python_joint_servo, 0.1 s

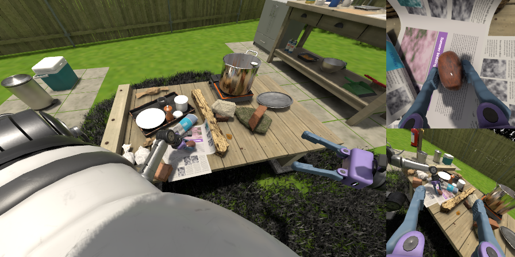R joints 15 25 -8 113 -82 78 -61, 434 -114 370, 8 97 -22, 99 -5 14, 100. L joints -7 -2 18 98 26 -66 131, 441 300 25, 52 -25 -82, -43 -90 0, 47. Torso joints 28. Camera 104 43 693, 53 35 -77, 55 -83 0
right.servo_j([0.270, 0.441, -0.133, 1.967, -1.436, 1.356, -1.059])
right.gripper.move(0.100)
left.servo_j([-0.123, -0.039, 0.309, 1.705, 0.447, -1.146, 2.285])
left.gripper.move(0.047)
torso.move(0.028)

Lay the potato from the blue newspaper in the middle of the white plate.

right.servo_j([0.268, 0.441, -0.133, 1.966, -1.436, 1.355, -1.062])
left.servo_j([-0.130, -0.048, 0.316, 1.780, 0.432, -1.195, 2.331])
left.gripper.move(0.044)
